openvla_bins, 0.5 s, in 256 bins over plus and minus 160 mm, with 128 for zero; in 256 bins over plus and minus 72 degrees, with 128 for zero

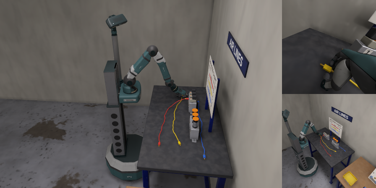R 406 33 2160, 17 62 77, 93 16 -33, 17, tips 17 25 106, 17 70 108, 7 43 74. Base. Camera 1190, -5 -85 -53

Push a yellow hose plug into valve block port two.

128 128 128 128 128 128 23 129 132 128 129 121 128 128 128 128 128 128 128
